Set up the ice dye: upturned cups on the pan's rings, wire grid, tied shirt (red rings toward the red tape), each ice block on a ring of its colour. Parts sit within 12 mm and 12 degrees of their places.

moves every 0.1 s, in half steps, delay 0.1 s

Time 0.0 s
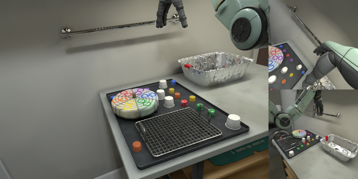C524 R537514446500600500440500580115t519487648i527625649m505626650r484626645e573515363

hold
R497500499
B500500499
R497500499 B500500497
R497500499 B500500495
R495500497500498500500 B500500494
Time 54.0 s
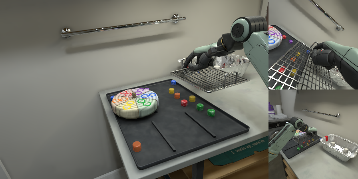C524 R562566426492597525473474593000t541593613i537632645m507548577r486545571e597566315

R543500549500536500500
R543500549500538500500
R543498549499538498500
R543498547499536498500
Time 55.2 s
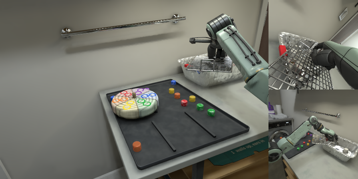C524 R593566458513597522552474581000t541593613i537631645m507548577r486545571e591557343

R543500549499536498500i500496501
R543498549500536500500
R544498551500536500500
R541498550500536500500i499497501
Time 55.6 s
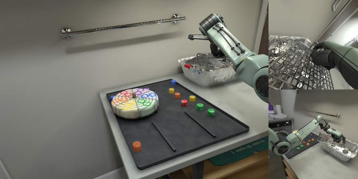C524 R604566469519597518573474564000t541593613i537630645m507548577r486545571e589549357

R538498545500536500500
R531498536499536498500
R521498527499532498500t500500501
R514498518500524500500i500498501
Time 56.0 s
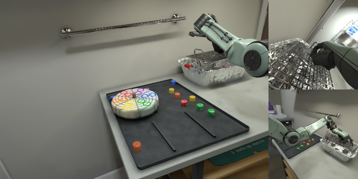C524 R613567479524597511588474541000t541593613i537630645m507548577r486545571e588535373

R507498508501514502500
R503498501i500499501
Ri500499501
Rt500500499i500500501
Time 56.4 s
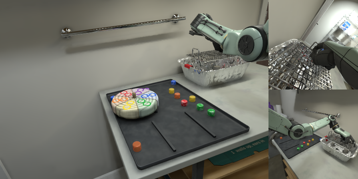C524 R615567481525597508592474530000t541593614i537630646m507548577r486545571e588528379

hold
Ri500498500
R500498500i499496501
hold
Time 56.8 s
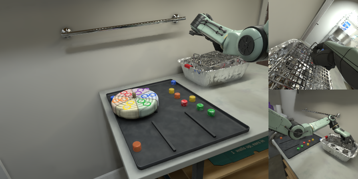C524 R615567481525597509592474530000t541593613i537633646m507548577r486545571e588528379

Ri500499500
hold
hold
hold
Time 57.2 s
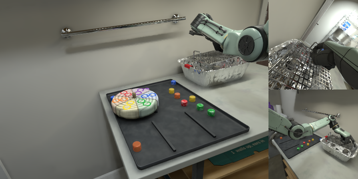C524 R615566481525597509592474530000t541593613i537632645m507548577r486545571e588528379

hold
hold
Ri500497501
hold
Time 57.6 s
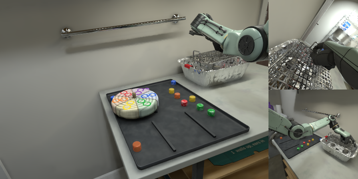C524 R615567481525597509592474530000t541593613i537633645m507548577r486545571e588528379

hold
hold
R498520501500502500500i499497500
R496544501500504500500
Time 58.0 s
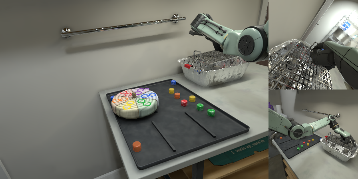C524 R615567481525597509592474530000t541593613i537632645m507548577r486545571e588528379

R494562502498504501500
R496572501i500497501
R498564501i500496501
R497548499
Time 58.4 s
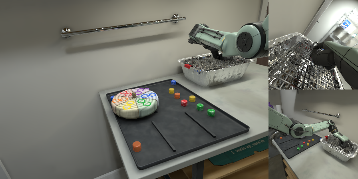C524 R614580481525597507593474528000t541593613i537632645m507548577r486545571e587526380

R497528499i500496501
R500516500i500496502
Rt500500501
Ri499497501
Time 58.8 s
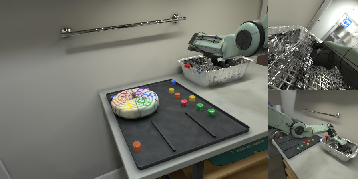C524 R614587481525597507592474528000t541593613i537630645m507548577r486545571e587525381

Ri499499500
R499500498500502500500
Ri500500501
Ri500499501
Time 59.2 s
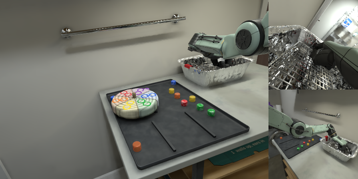C524 R614588481525597507593474527000t541593614i536630645m507548577r486545571e587524381

Ri500499501
Ri500499500
hold
R502502499503500495500i501500500
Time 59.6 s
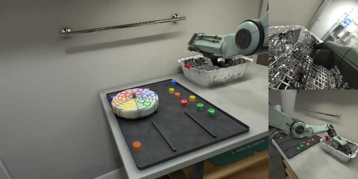C524 R614588481525596507593474527000t541593614i537631646m507548577r486545571e587524382

R503502501505500484500
R500498500506500479500
R494492500505500484500
R482484495503500489500i500501499
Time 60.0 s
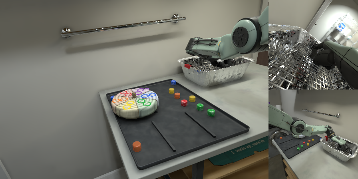C524 R614587482536593511589463526000t541593614i538631646m507548577r486545571e585523382

R467468490
R458452486
R455440485
R460430486499500504500
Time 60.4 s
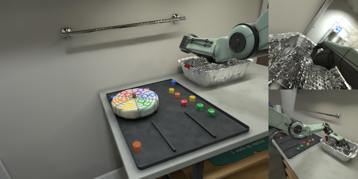C524 R607579480539591512588459526000t541593614i538632645m507548577r486545571e581526379

R465420490497500509500
R467420490495498516500
R469428483492498521500
R473440481492498521500
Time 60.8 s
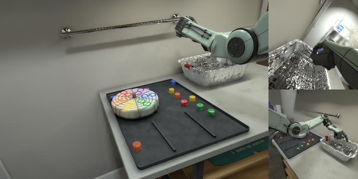C524 R597560476528596509592471528000t541593614i538632645m507548577r486545571e578528376

R479450486492496521500
R487468492493498517500
R495486497
hold
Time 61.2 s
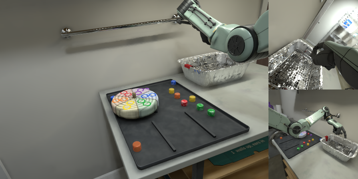C524 R593553474517598506594483530000t541593614i538632645m507548577r486545571e579527378

hold
R500500500t500498502i499499500
Rt498481519i498498502m500498514
Rt492450535i495496504m500512547r500501503
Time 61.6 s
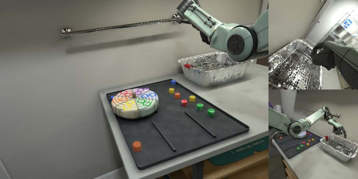C524 R593553474517598505594482530000t541592615i537631645m507548578r486545571e579527378

Rt487420534i494491505m501550568r500501505
Rt483415516i495495503m502575555r500501506
Rt485441501m502565525r500502505
Rt490469495m501535503r500502504
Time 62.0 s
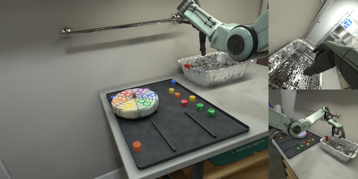C524 R593553474517598505594482530089t527507652i531625649m508604650r486546576e579527378

Rm500512499
hold
R492500494500496500500t499504501i500497500m500495500
R479502488501492502500t500509501i500494500m500490500
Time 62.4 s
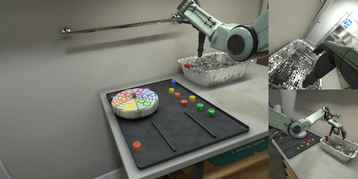C524 R593553474517598506594482530115t520488648i530623650m508625650r486548579e579527378

R463504476499486503500t500511501i501491500m500488500
R449506466499482503500t500511500i501493499m500489500
R437506462499480503500t500510499i500493499m500489500
R432508459497480503500t500510499i500492499m500489500
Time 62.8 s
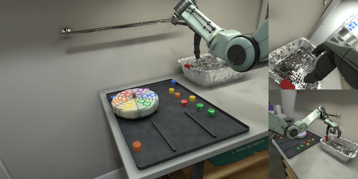C524 R584554468514599507590484541091t520501649i531612650m508611650r486548579e577532372

R431508457497480503500t500510500i500490500m500489500
R431508457499480503500t500510500i500489500m500489500
R430508458499480503500t500511500i500489500m500489500
R430508458497480503500t500510500i500489500m500489500
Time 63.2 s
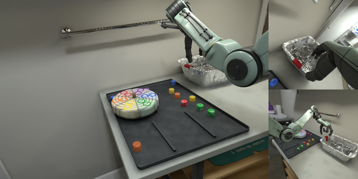C524 R568556458511599508582486555066t520514649i531600650m508597650r486548579e572539364

R430508458497480503500t500510500i500489500m500489500
R430506458497480503500t500509500i500489500m500489500
R431508457497480503500t500509500i500489500m500489500
R431506457497480503500t500509500i500489500m500495500
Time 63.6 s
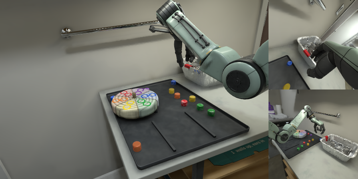C524 R552557449508599508573489567040t520525649i531586650m508583650r486548579e568543356

R430508458495480504500t500509500i500495500m500495500
R430508458497480503500t500503500i500495500m500497500
R430508458497480503500t500503500i500497500
R431508457497480503500i500498500
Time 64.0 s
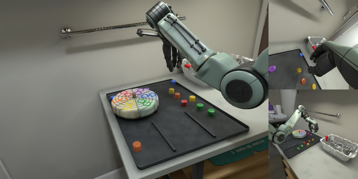C524 R536559439505600507562492578024t520534649i531578650m508577650r486548579e564546350

R431506457497480503500t500506499i500497499m500497499r500500498
R430506458497480503500t500502500i500499500m500499500r500500501
R430506458497480503500t500502500i500499500m500499500r500500501
R430508460496480501500t500499500i500501500m500501500
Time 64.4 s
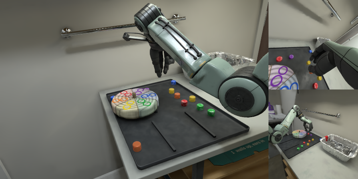C524 R520560429503600505549494587019t520537648i531575650m508575649r486548579e560547344

R430508460496480501500m500501500
R430506458495480504500
R430506458497480503500
R430506458496480501500
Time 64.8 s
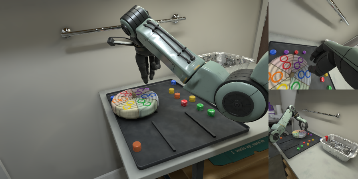C524 R505562420501600502535497594020t520536648i531576649m508575650r486548580e555547340

R438506463496480501500
R451504472497484503500
R469504481499490503500
hold
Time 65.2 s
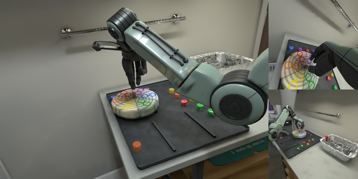C524 R492563412500600500522500598020t520536648i531576649m508575650r486548580e551546336

hold
hold
hold
R500500500
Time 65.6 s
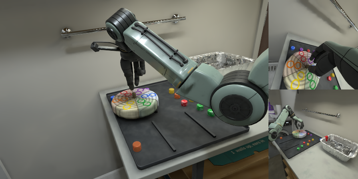C524 R491564412500600501521499598020t520536648i531576649m508575650r486548580e551546336

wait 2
R499516498
R499534496
R499542498
R500538500m500499500
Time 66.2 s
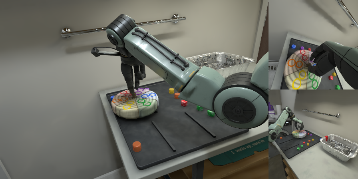C524 R491568411500600501521499598020t520536648i531576649m508576650r486548580e552547335

R502528499t500504500i500497500m500496500
R500516500
R499506498i500496500m500496500
R499502498t500503500i500496500m500495500
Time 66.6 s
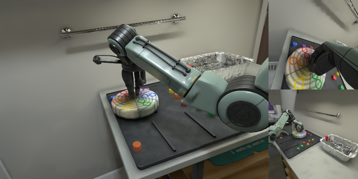C524 R491574411500600501521499598014t520540648i531573650m508572650r486548580e553549334

R500500500t500503500m500498500
Ri500496500m500501500
Rt500499500i500496500
Ri500496500
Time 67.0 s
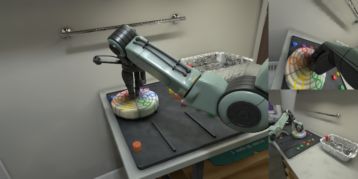C524 R491574411500600501521499598009t520542648i531569650m508571650r486548580e554549334

Rt500501500i499500500m500499500
Rt500506499i499499499m500496499r500500498
Rm500497499r500500496
Ri500498499m500497499
Rt500505499r500500496
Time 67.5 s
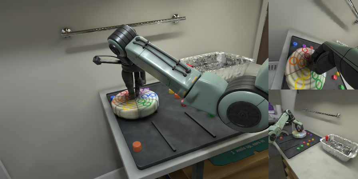C524 R491574411500600501521499598008t520543648i530568649m508570650r486548577e554549334

Rt500506498i500497499m500496498r500500497
Rr500500497
Rt501507498i499497499r500501497
Rr500501497
R500496500r500501497
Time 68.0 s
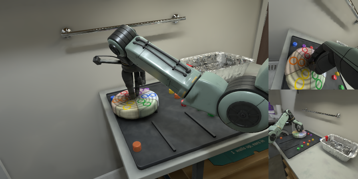C524 R491574411500600501521499598007t520543648i531568649m508570649r486549573e554549334

R500488500
R503474501r500501497
R510456505500494500500t500508498i500496499m499495498
R521444512500486500500t500509497r500501498
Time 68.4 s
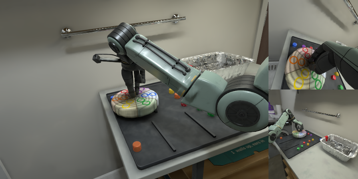C524 R491572411500600501521499598007t520543648i530568649m508570649r486550570e553549334

R543438528500480500500t500510497i499495499m499494498r500502499
R566438542499476498500
R579450550498474501500
R584460553498474501500
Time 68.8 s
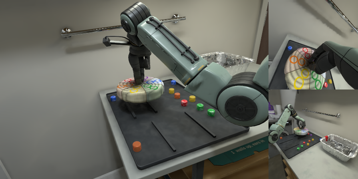C524 R500559417500600500507499600006t520544648i530567650m508570650r486552567e557548339

R587468554500474500500
R587474556502476499500
R590480557502476499500
R590482557500474500500
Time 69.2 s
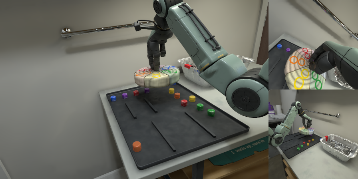C524 R519552429500600500487500599006t520544648i530567650m508570650r486552567e567549346

R590482557500474500500
R590482557500476500500
R589482555500476500500
R589484555500476500500
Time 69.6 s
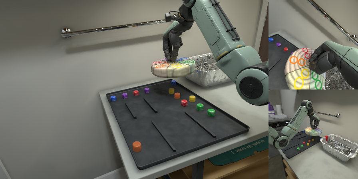C524 R539549442500600500468500595006t520544648i530567650m508570650r486552567e578548355

R590482557502476499500
R590484557502474499500
R590484557500474500500
R589484555500476500500
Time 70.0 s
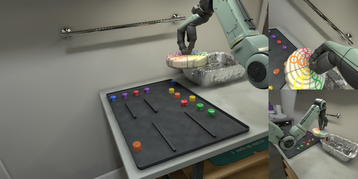C524 R562545457500600500447500585006t520544648i530567650m508570650r486552567e593540368

R589484555500476500500
R590488557501474502500
R590492557503474501500
R589498555502476499500
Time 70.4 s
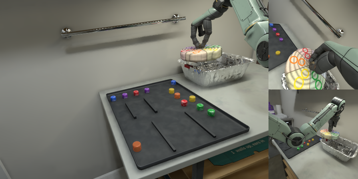C524 R579543468500600499433500574006t520544648i530567650m508570650r486552567e602532377

R579506548502478499500
R566516542502478499500
R547526529502480499500
R528530516502484499500
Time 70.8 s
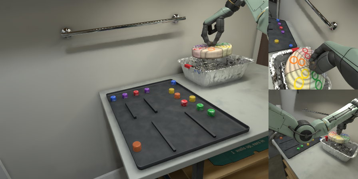C524 R597545479500600500421500561006t520544648i530567650m508570650r486552567e613519385

R513522506502490499500
R503506501
hold
hold
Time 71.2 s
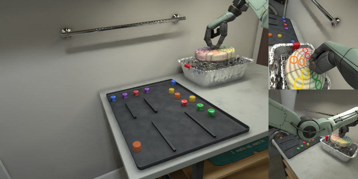C524 R601550481500600500416499554006t520544648i530567650m508570650r486552567e616515387

R499514498500498500500
R499534496500494500500
R499550496500494500500
R499558496500494500500
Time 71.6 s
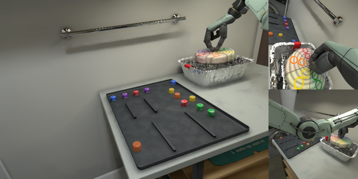C524 R601554481500600500415500552006t520544648i530567650m508570650r486552567e616516387

R499552498
R501540497
R502522499t499509497m500493497
R500512500t499507498i500497499m500495498
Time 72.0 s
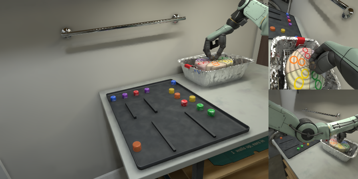C524 R601566481500600500413500550006t520544648i530567650m508570650r486552567e616518386

R500504500t500502499i500499499m500499499
R499504498t501500500i500501500m500501500
Rt500499500m500501500
Ri500502500m500501500
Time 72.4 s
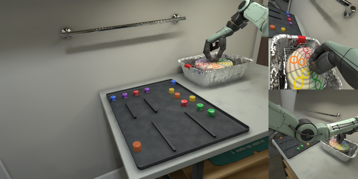C524 R601567481500600501413499550007t520542648i531567650m508570650r486552567e616518385

Rt500499500i500502500m500502500
Rt500497500i500504500m500504500
Rt500495500i500507500m500506500r500498503
Rt500495500m500504500r500497507
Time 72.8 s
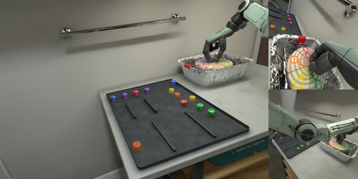C524 R601568481500600500413500550014t520540648i530572650m508574650r486552568e616519385

Rt500496500r500497508
R500490500r500498508
R497476499m500499500
R485466492500502500500t500501500r500500504
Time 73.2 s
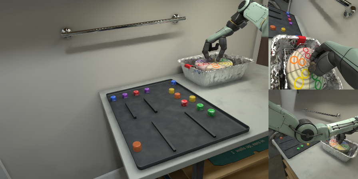C524 R601566480500600500413500550021t520536648i531576649m508576650r486548577e616518385

R464464478500506500500
R442472464500508500500t500496500i500505500m501505500
R426484454498510501500t500494500i500506500m501507500
R416494449498514501500
